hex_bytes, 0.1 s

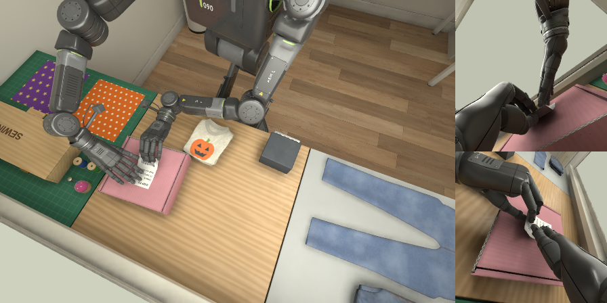R -398 711 248, -10 99 7, 80 12 -58, 29, tips 55 104 74, 27 143 96, 4 153 101, -17 145 98, -40 123 85. L -292 687 249, -22 60 -77, 17 80 58, 0, tips 15 -41 124, 21 -55 125, 3 -56 126, -12 -54 121, -28 -53 109. Base. Camera 779, -1 93 37, 100 1 0

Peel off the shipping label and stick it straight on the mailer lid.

800800800800800800B298008008008008008008108058088008008008008008008037F87EB800800800EDA7FF8437FD8007C97FD8007BD7FE8007BC8008007BB800800800800
